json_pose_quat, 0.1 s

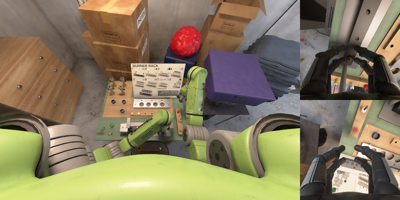R 455 -247 154, 0 0 -100, -35 94 0, 22, tips 19 -19 146, 18 19 147, -18 19 147, -18 -19 146. L 257 -71 57, 0 0 -100, 95 30 0, 18, tips 18 17 146, 18 -17 146, -18 -20 146, -18 19 146. Base. Head 0 62. Camera 96 -1 806, 47 0 -88, 0 -100 0
{"right": {"position": [0.455, -0.247, 0.154], "rotation": [0.002, 0.176, -0.984, -0.001], "gripper": 0.022, "thumb": [0.019, -0.019, 0.146], "index": [0.018, 0.019, 0.147], "middle": [-0.018, 0.019, 0.147], "ring": [-0.018, -0.019, 0.146]}, "left": {"position": [0.257, -0.071, 0.057], "rotation": [0.001, 0.591, 0.806, 0.002], "gripper": 0.018, "thumb": [0.018, 0.017, 0.146], "index": [0.018, -0.017, 0.146], "middle": [-0.018, -0.020, 0.146], "ring": [-0.018, 0.019, 0.146]}, "base": [0.000, 0.000, 0.000], "head": [-0.002, 1.083]}

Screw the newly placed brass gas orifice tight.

{"right": {"thumb": [0.019, -0.018, 0.146], "middle": [-0.018, 0.020, 0.146]}, "left": {"position": [0.250, -0.075, 0.057], "rotation": [0.000, 0.391, 0.921, 0.002], "gripper": 0.020, "index": [0.018, -0.018, 0.146], "middle": [-0.018, -0.018, 0.147]}}
